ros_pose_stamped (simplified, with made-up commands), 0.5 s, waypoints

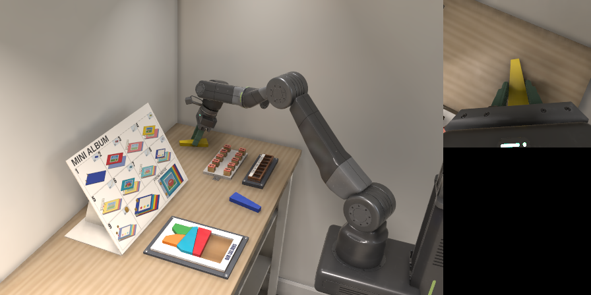R 743 -281 22, 33 17 -93, 47 -88 0, 36. Base. Camera 111 1247 906, 28 -83 -48, -94 -35 5
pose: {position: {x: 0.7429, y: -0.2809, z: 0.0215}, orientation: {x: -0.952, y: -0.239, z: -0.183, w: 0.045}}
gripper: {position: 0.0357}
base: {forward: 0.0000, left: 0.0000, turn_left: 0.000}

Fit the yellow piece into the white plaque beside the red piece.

pose: {position: {x: 0.7225, y: -0.2506, z: 0.0717}, orientation: {x: -0.943, y: -0.281, z: -0.178, w: 0.034}}
gripper: {position: 0.0257}
base: {forward: 0.0000, left: 0.0001, turn_left: 0.000}
